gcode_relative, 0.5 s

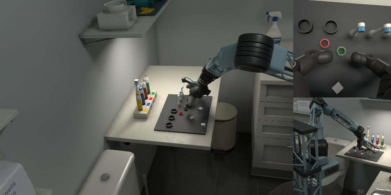R 740 87 886, 52 7 -85, 28 -95 9, 34, tips 0 -30 158, 30 125 157, 0 28 160, -30 124 157. Base. Camera 35 1268 1800, 55 -65 -52, -81 -58 -12

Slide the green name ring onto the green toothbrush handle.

G91 G1 X8.2 Y-2.7 Z-37.1 A0.0 B0.0 C0.0 S34.2
